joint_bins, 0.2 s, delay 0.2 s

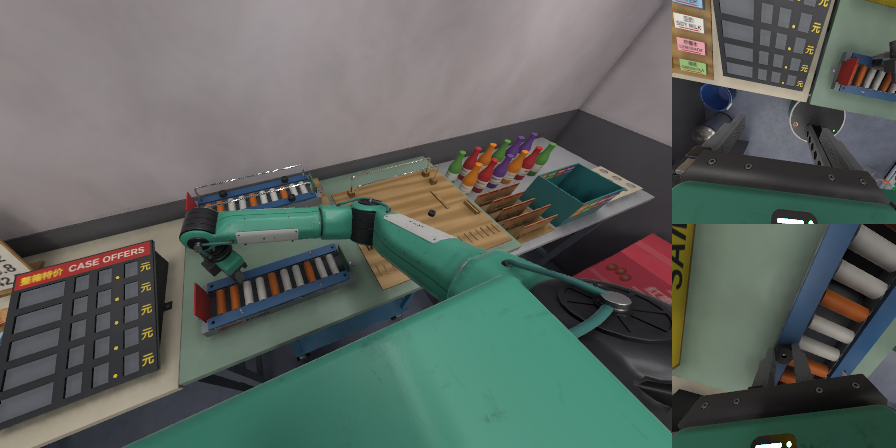R joints 61 1 -77 87 -120 99 138, 505 122 897, -1 -1 -100, -84 -54 1, 23. L joints 19 104 -1 132 112 -94 41, 352 414 1173, 0 0 -100, 0 -100 0, 110. Torso joints 689. Base. Head -22 50. Camera 126 -26 1475, 59 -24 -77, -37 -93 0

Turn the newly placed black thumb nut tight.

131 128 125 128 131 126 111 77 128 128 128 128 128 128 128 255 128 128 128 128 128 128
